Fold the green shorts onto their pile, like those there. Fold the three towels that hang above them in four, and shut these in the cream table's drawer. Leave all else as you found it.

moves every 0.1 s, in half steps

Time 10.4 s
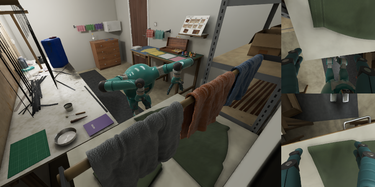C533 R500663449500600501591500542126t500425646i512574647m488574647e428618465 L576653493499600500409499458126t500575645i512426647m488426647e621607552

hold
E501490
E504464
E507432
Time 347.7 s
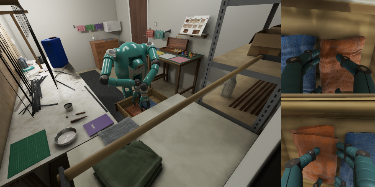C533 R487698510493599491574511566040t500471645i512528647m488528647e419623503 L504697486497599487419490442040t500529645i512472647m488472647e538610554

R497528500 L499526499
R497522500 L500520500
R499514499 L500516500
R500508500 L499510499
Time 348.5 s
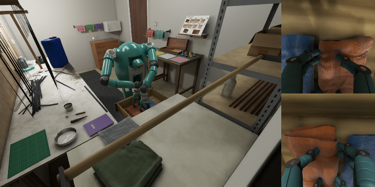C533 R487703510494599491574511566040t500471646i512528647m488527646e419625504 L504703485497599487419490442040t500529645i512472647m488472647e534614555

R500504500497500506500 L503502500497500506500
R501504501493502510500t500499500i500501500m500502501 L501504501493500510500t500501500
R503506503492502512500 L503506503492502512500
R501504501491500510500m500501500 L503504503492502512500
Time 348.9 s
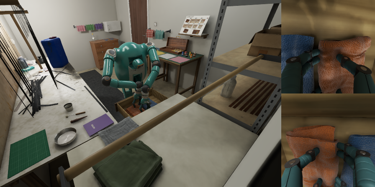C533 R487704510487598487573518565041t500470646i512528647m488529647e423626504 L504704486490598482420482443041t500529645i512472647m488472647e540614556

R501502501 L501504501t500501500
R501500499497500503500
Lm500499500
hold
R500500500
hold
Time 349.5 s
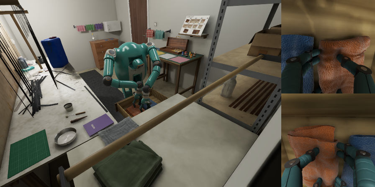C533 R487704510485598484573521565042t500470646i512529647m488529647e425626504 L504704486488597481420479443041t500530645i512472647m488472646e543614557

Ri500499500 Li500501500
Rt500508498i500494499m500494499 Lt500493499i500506499m500505499
Rt500515496i500489497m500489497 Lt500486496i500511497m500510497
Rt500520494i500485496m500485496 Lt500481494i500515496m500514496
Rt500517494i500487496m500486496 Lt500483495i500513497m500513497
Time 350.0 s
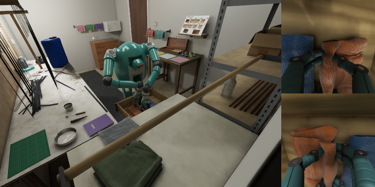C533 R487704510485598484573521565016t500485642i512518644m488518644e425626504 L504704486488597481420479443017t500516642i512483644m488481644e543615556

Rt500509498i500491499m500492499 Lt500491498
Rt500503500i500496500 Lt500496500i500504500m500505500
Rt500500501i500499501m500500501 Lt500499501m500503501
Rt500500501m500499501 Li500502500
Rt500500501m500500501
Rt500502500i500497500m500498500 Lt500496499i500504499m500505499
Rt500509497i500492498m500493498 Lt500491497i500508498m500509497
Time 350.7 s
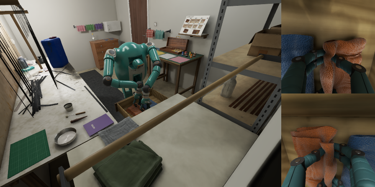C533 R487704510485598484573521565013t500486643i512516645m488515645e425626504 L504704486488597481420479443013t500515643i512485645m488484646e543614557

Rt500514494i500487496m500488496 Lt500488495i500511496m500512496
Rt500518492i500485494m500485495 Lt500483492i500515494m500515494
Rt500518491i500485494m500486494 Lt500482492i500515494m500516494
Rt500518491i500485494m500486494
Rt500518491
Lt500483492i500515495m500515494
hold
Lt500482491i500515494
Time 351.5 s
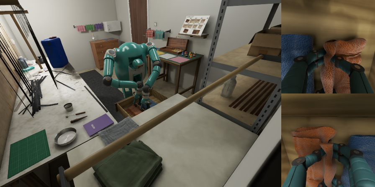C533 R487704510485598484573521565007t500488643i512512645m488512645e425626504 L504704486488597481420479443007t500512643i512488645m488487645e543614556

Lm500516493
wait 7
R499496499e498490496 L499496499
R497490497501500499500 L497490497
R494482497 L496482496501500499500
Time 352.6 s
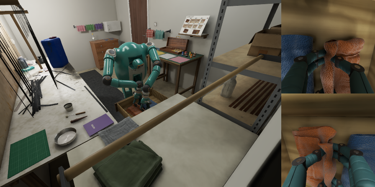C533 R487702510486598485573521565007t500488643i512512645m488512645e425625504 L504702485489598481420480443007t500512643i512488645m488487645e543614556

R491478498503500497500t500518491 L494476495503500497500
R491472495501500496500 L491470492501500496500
R491470495501500496500 L491470492501500496500i500515493
R491468495503500497500 L491470495503500497500
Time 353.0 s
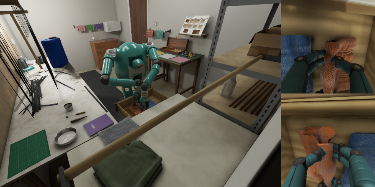C533 R485696509489598486574518565007t500488643i512512645m488512645e421622502 L502696484491598482420483443007t500512643i512488645m488487645e541610555

R491470495503500497500 L491470495503498497500
R493470493501500496500i500485494 L493470493503500497500
R491472495501500496500 L493472493503500497500
R493480496m500486494 L494478495
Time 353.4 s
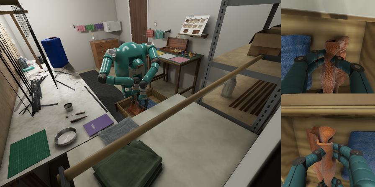C533 R483690507492599487574515566007t500488643i512512645m488512645e416618501 L500690483493599484419485443007t500512643i512488645m488487645e539606553

R497488497 L497488497501500499500
R499494499
hold
L500498500
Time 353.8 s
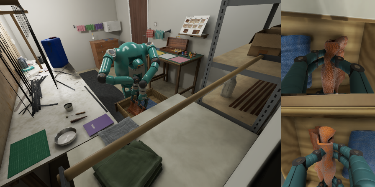C533 R483689507491599487574515566007t500488643i512512645m488512645e416617501 L500689483494599485419486443007t500512643i512488645m488487645e538605553

hold
hold
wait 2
R499496501501500499500 L500496500
R500490500 L500492497
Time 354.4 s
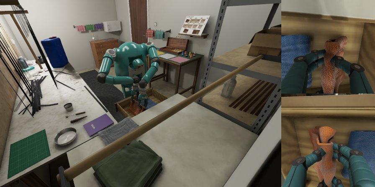C533 R483688507492599488574514566007t500488643i512512645m488512645e415617501 L500688483494599485419486443007t500512643i512488645m488487645e538605553

R499482499 L500482497500500497500
R499474499500500497500 L500474497
R500468497 L500468497500498497500
R500468497500500497500 L500466497498498496500
